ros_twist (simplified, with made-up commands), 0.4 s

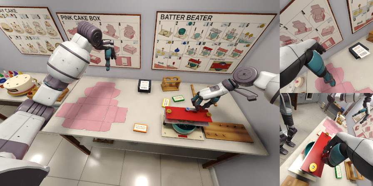R 531 -305 219, 1 1 -100, -1 100 1, 14, tips 22 39 153, 34 74 154, 8 75 154. L 742 286 348, 0 0 -100, -100 0 0, 119, tips 21 13 152, 30 -130 154, 6 -130 154. Base. Camera 105 9 749, 68 8 -73, 12 -99 0

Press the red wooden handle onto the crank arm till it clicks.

right_twist: {linear: {x: 0.001, y: -0.001, z: -0.014}, angular: {x: 0.00, y: 0.00, z: 0.00}}
right_gripper: {position: 0.000}
right_thumb: {thumb_x: 0.000, thumb_y: 0.003, thumb_z: -0.003}
right_index: {index_x: 0.000, index_y: 0.000, index_z: 0.000}
right_middle: {middle_x: 0.001, middle_y: 0.004, middle_z: 0.002}
left_twist: {linear: {x: 0.000, y: 0.000, z: 0.000}, angular: {x: 0.00, y: 0.00, z: 0.00}}
left_gripper: {position: 0.119}
left_thumb: {thumb_x: 0.000, thumb_y: 0.000, thumb_z: 0.000}
left_index: {index_x: 0.000, index_y: 0.000, index_z: 0.000}
left_middle: {middle_x: 0.000, middle_y: 0.000, middle_z: 0.000}
cmd_vel: {linear: {x: 0.000, y: 0.000}, angular: {z: 0.000}}
